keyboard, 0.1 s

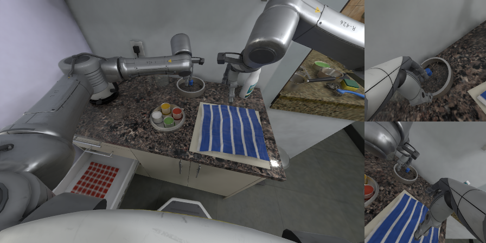R 177 292 399, 0 100 0, 13 0 99, 104, tips 9 -10 133, 25 112 135, 7 113 135, -11 113 131. L 32 390 615, -1 100 -2, -21 -2 -98, 40, tips 14 -23 134, 25 -79 135, 6 -80 135, -11 -81 131. Base. Camera 1379, 0 77 63, 100 0 0

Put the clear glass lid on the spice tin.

L> d6 r2 w21 e2 z4
